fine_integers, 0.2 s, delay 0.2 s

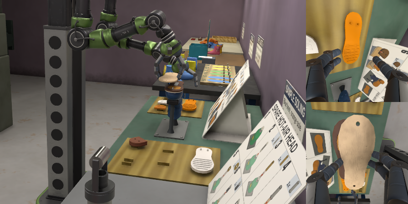R 447 -241 1000, -2 -1 -100, -99 -16 2, 61, tips 0 -41 145, 12 41 146, -12 33 146. L 497 122 875, 41 -10 -91, 91 3 41, 76, tips 0 47 146, 12 -46 147, -12 -46 147. Base. Camera 655 -1739 1305, -17 95 -27, 98 19 5
44693,-24077,100043,23766,-20265,-139,6104,0,-4111,14527,1152,4137,14642,-1151,3268,14634,49691,12216,87462,19382,19508,3130,7635,0,4714,14585,1151,-4629,14661,-1152,-4633,14662,0,0,0

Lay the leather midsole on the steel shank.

44753,-23975,99850,23803,-20271,-143,4610,0,-3041,14424,1151,3308,14543,-1152,2332,14458,49708,12197,87448,19384,19511,3124,7679,0,4743,14584,1152,-4694,14660,-1152,-4698,14661,5,-6,0
